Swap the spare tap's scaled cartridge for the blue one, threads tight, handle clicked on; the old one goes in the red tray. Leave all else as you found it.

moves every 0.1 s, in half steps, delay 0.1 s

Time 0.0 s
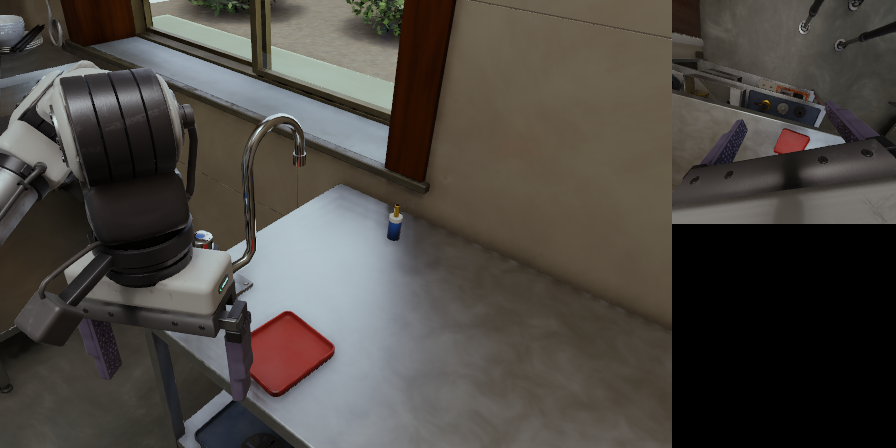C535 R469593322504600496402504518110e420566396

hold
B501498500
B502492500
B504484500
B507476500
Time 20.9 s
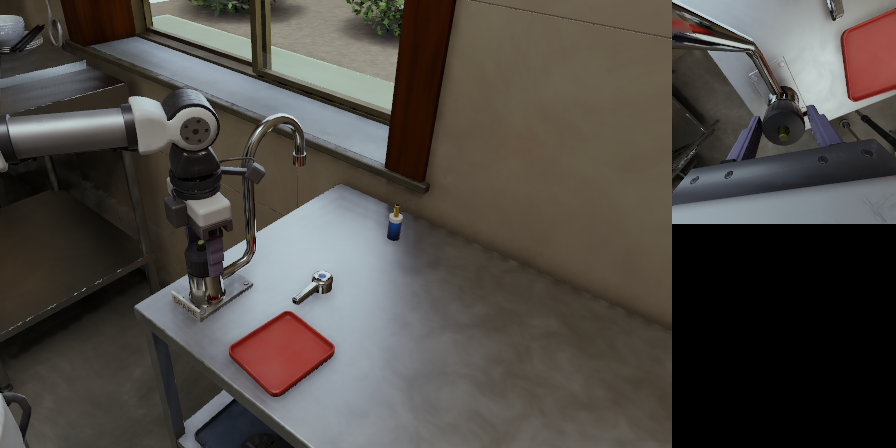C535 R456627404500600500561500420062e378568358

hold
R500500500498546499500
R498500499498590499500
R498500499501606498500
R500500500501608498500
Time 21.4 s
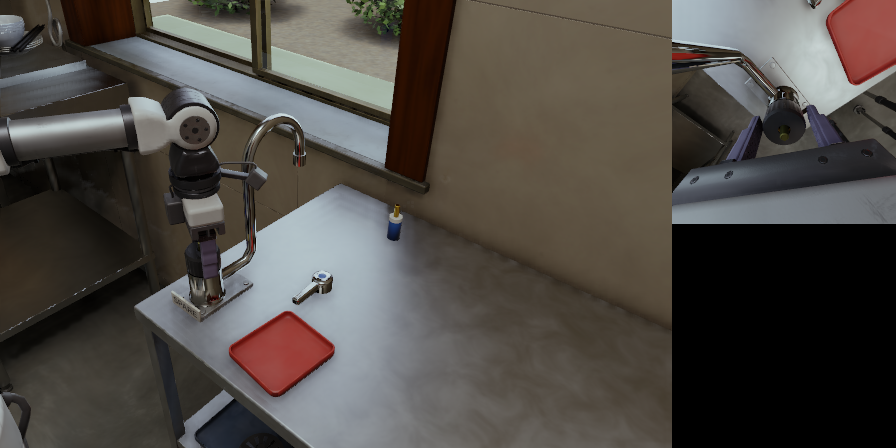C535 R456627404500600500523500403062e377573360

R501500498500608500500
R500502500500608500500
R498500499500608500500
R498500499500608500500
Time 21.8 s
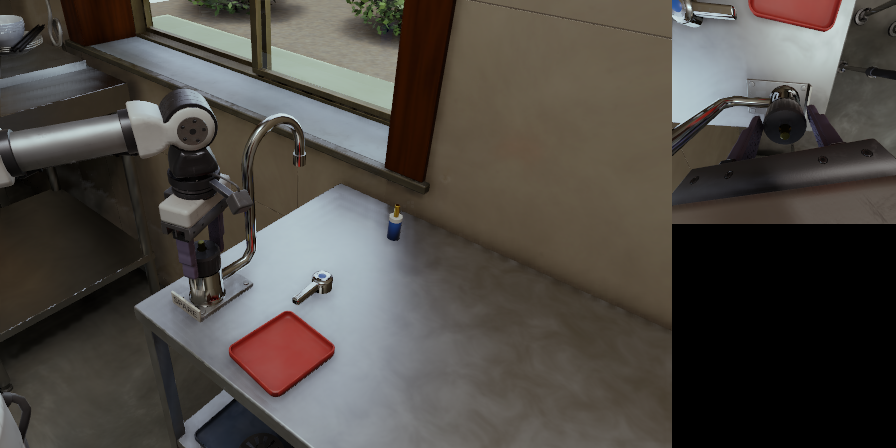C535 R456627404501600500446501416062e376579361

R500500500500608500500
R500500500498608501500
R498500499499608502500e499492498
R498500499500608500500e497486495
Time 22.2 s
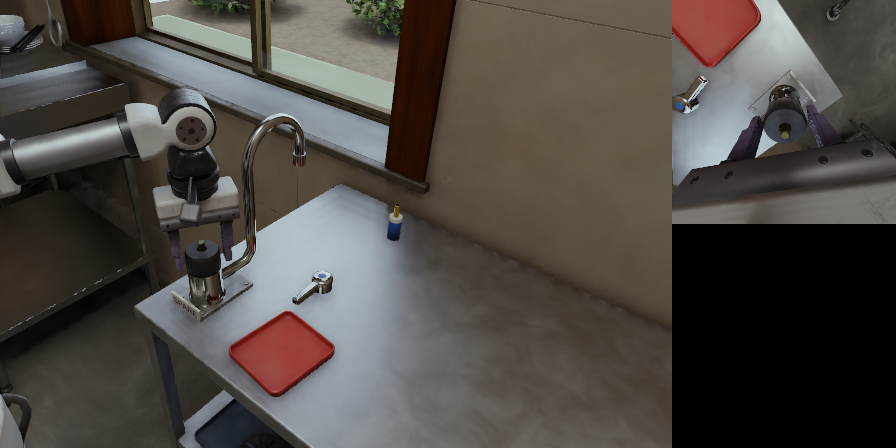C535 R456627404500600500402500481062e376582362

R498500499500606500500
R500502500498606499500
R500502500498608499500
R498498499500602500500
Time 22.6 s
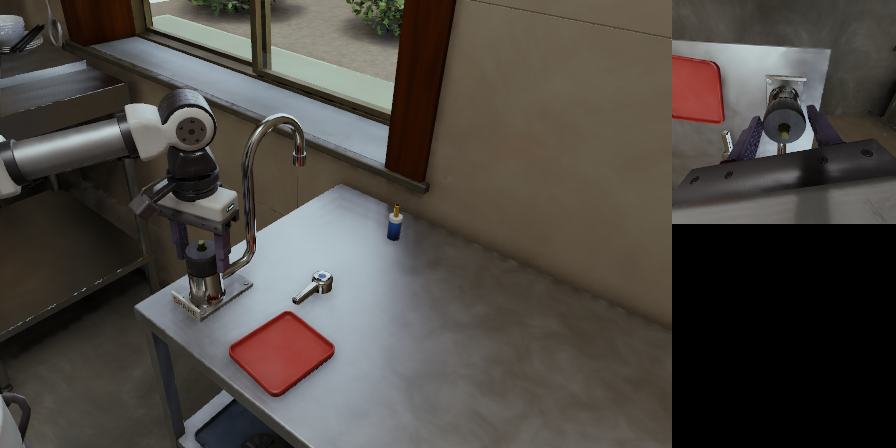C535 R455627404500600500424500565062e376585363

R500498500500564500500
R500500500500524500500
hold
R500500500500498500460
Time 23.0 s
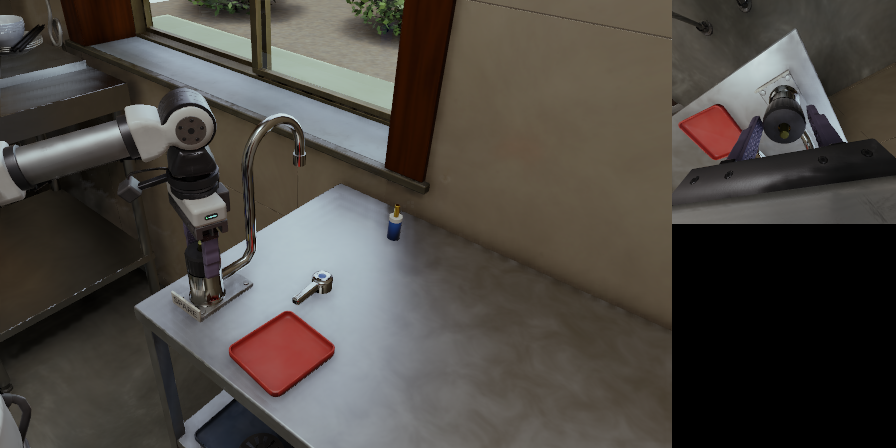C535 R455626404500600500445500584062e376587363

R500500500500498500460
R500500500500500500460
hold
R500500500500500500460
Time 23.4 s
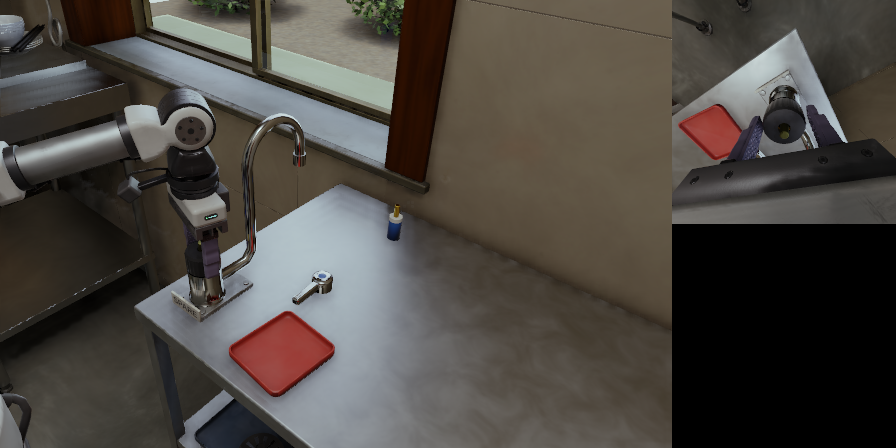C535 R455626404500600500445500584052e376587363

R500500500500500500490
R500500500500492500490
R500500500500456500490
R500500500500416500500
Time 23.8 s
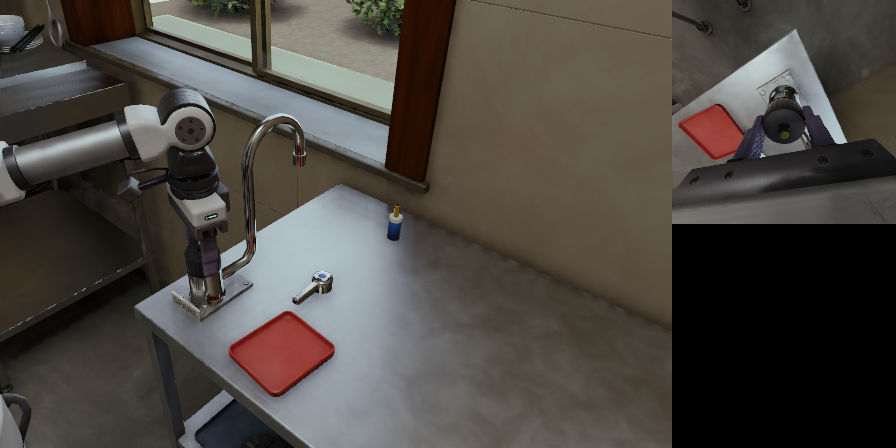C535 R455626404500600500440500580051e376586363

R502500501500396500500
R502500501500392500500
R502500501502392501500
R501500502501392502500
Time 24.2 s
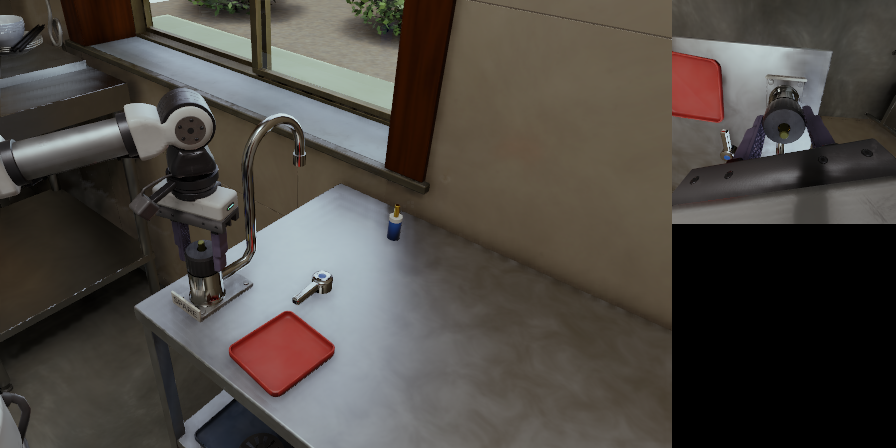C535 R455626404500600500401500517051e376582362

R501500502501392502500
R501500502501392502500
R501500502501392502500
R501500502499392502500e507460492
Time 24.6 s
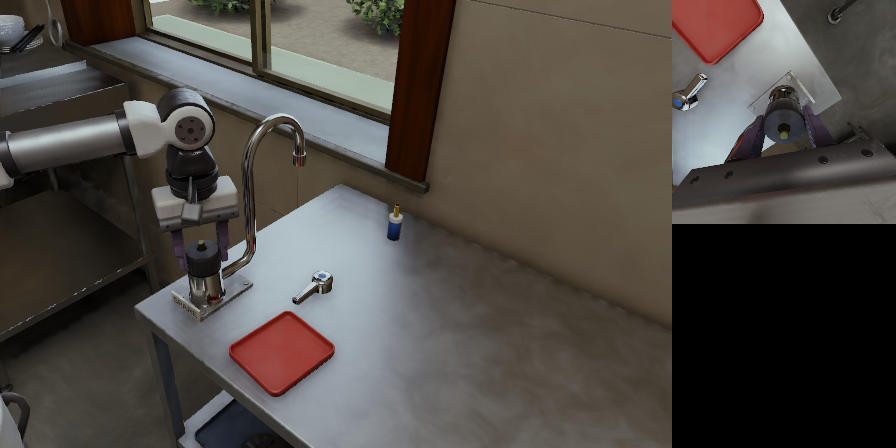C535 R456626404501600500426501433051e376576360

R502500501499392502500
R502500501499392502500
R502500501499392502500
R502500501499392502500e506494502
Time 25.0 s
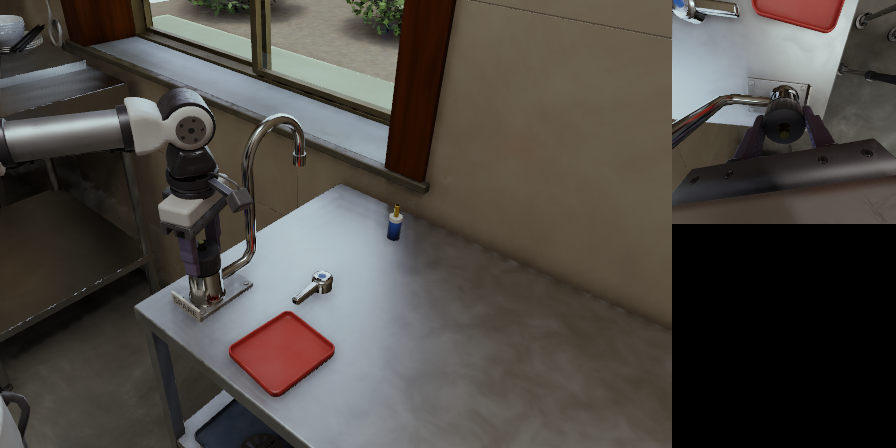C535 R456626404501600500496500400051e377568358

R502500501499392502500e503500503
R502500501499400502511
R502500501499436502500
hold
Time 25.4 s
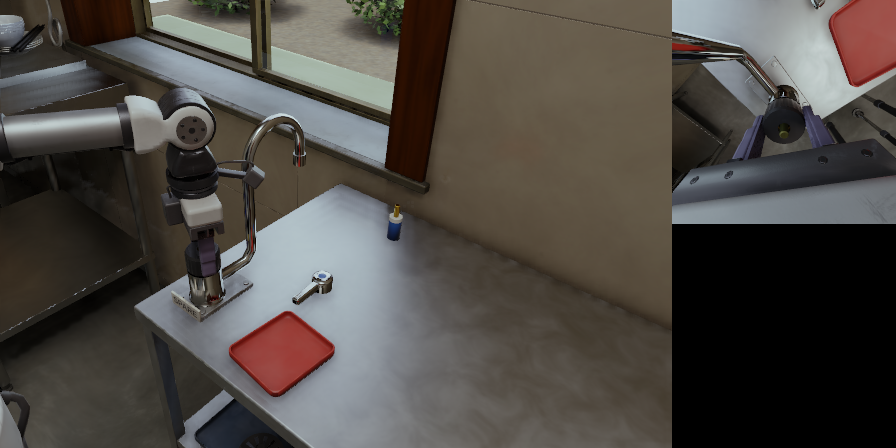C535 R456626404501600500557500418052e377566357

R502500501
hold
R500500500500500500500
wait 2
R500500500500544500500
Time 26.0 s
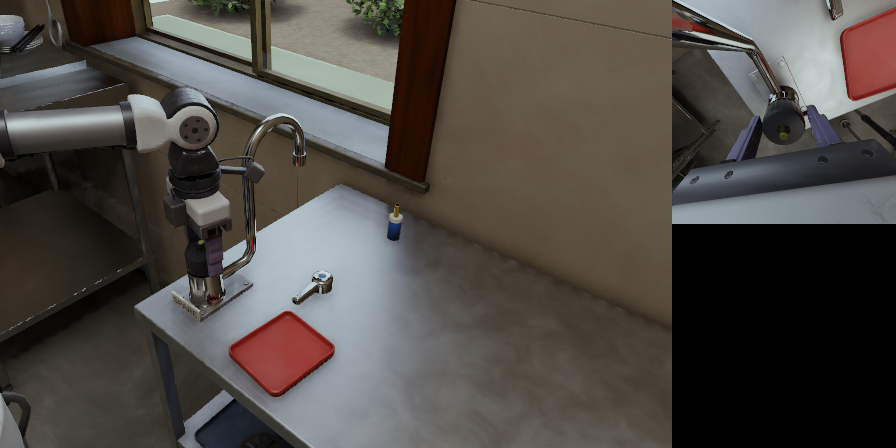C535 R456626404500600500560500420062e378566358

R501500498500590500500
R498500499498608499500
R498500499498608499500
R500500500500608500500
